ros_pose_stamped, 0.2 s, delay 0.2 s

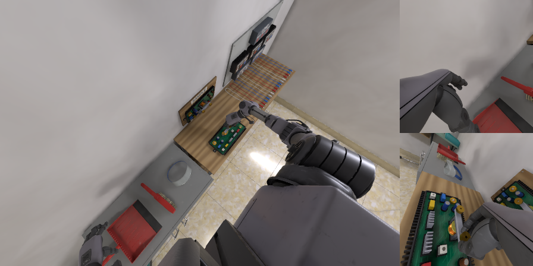R 298 -491 899, -2 -1 -100, 57 82 -2, 16, tips 15 30 124, 22 60 126, 5 63 125, -11 40 62, -27 37 56. L 344 373 1115, 6 7 -100, -98 17 -4, 96, tips 15 12 123, 26 -105 124, 5 -106 125, -16 -106 122, -40 -102 103. Base. Camera 197 -42 1805, 24 -27 -93, -75 -66 0
right_pose: {position: {x: 0.2975, y: -0.4913, z: 0.8994}, orientation: {x: -0.299, y: -0.954, z: 0.006, w: 0.008}}
right_gripper: {position: 0.0162}
right_thumb: {thumb_x: 0.0149, thumb_y: 0.0304, thumb_z: 0.1240}
right_index: {index_x: 0.0216, index_y: 0.0605, index_z: 0.1257}
right_middle: {middle_x: 0.0050, middle_y: 0.0626, middle_z: 0.1252}
right_ring: {ring_x: -0.0114, ring_y: 0.0403, ring_z: 0.0621}
right_little: {little_x: -0.0270, little_y: 0.0372, little_z: 0.0563}
left_pose: {position: {x: 0.3443, y: 0.3731, z: 1.1145}, orientation: {x: -0.645, y: 0.763, z: 0.008, w: 0.043}}
left_gripper: {position: 0.0960}
left_thumb: {thumb_x: 0.0150, thumb_y: 0.0120, thumb_z: 0.1231}
left_index: {index_x: 0.0259, index_y: -0.1054, index_z: 0.1244}
left_middle: {middle_x: 0.0050, middle_y: -0.1062, middle_z: 0.1253}
left_ring: {ring_x: -0.0161, ring_y: -0.1064, ring_z: 0.1217}
left_little: {little_x: -0.0397, little_y: -0.1020, little_z: 0.1032}
base: {forward: 0.0000, left: 0.0000, turn_left: 0.000}

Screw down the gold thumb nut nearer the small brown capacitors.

right_pose: {position: {x: 0.2993, y: -0.4929, z: 0.9001}, orientation: {x: -0.615, y: -0.788, z: 0.004, w: 0.002}}
right_gripper: {position: 0.0012}
right_thumb: {thumb_x: 0.0160, thumb_y: 0.0430, thumb_z: 0.1202}
right_index: {index_x: 0.0207, index_y: 0.0513, index_z: 0.1225}
right_middle: {middle_x: 0.0050, middle_y: 0.0551, middle_z: 0.1216}
right_ring: {ring_x: -0.0114, ring_y: 0.0413, ring_z: 0.0575}
right_little: {little_x: -0.0271, little_y: 0.0383, little_z: 0.0529}
left_pose: {position: {x: 0.3447, y: 0.3727, z: 1.1145}, orientation: {x: -0.645, y: 0.763, z: 0.008, w: 0.044}}
base: {forward: -0.0001, left: 0.0001, turn_left: 0.000}
